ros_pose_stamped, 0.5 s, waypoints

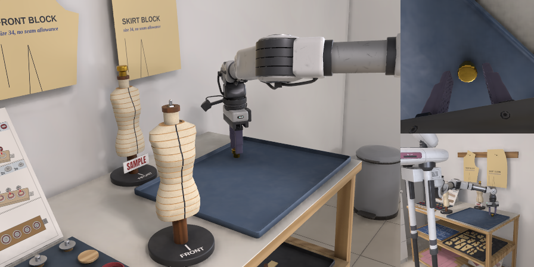R 859 3 797, 0 -1 -100, 87 -49 0, 44. Base. Camera 25 831 1213, 74 -61 -30, -65 -76 -5
pose: {position: {x: 0.8592, y: 0.0028, z: 0.7972}, orientation: {x: 0.864, y: 0.504, z: -0.003, w: 0.003}}
gripper: {position: 0.0436}
base: {forward: 0.0000, left: 0.0000, turn_left: 0.000}

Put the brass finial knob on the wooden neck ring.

pose: {position: {x: 0.8594, y: 0.0032, z: 0.7887}, orientation: {x: 0.864, y: 0.504, z: -0.002, w: 0.003}}
gripper: {position: 0.0220}
base: {forward: -0.0002, left: 0.0000, turn_left: 0.000}
